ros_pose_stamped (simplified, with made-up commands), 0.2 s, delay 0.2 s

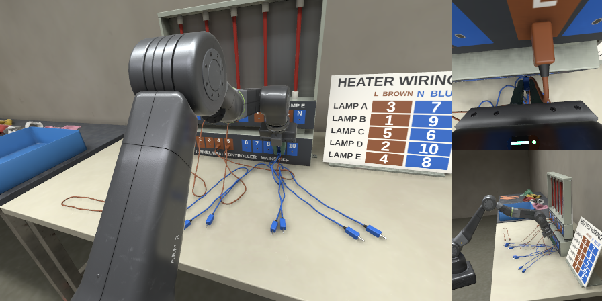R 735 -301 66, 39 -12 -91, -31 -95 0, 12. Base. Camera 45 -176 430, 89 8 -45, 5 -99 -9
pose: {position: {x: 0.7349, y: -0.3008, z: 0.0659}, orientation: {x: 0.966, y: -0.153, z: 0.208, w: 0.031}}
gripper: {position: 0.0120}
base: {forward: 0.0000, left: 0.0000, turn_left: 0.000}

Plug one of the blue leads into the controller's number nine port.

pose: {position: {x: 0.7439, y: -0.3043, z: 0.0655}, orientation: {x: 0.963, y: -0.153, z: 0.220, w: 0.034}}
gripper: {position: 0.0000}
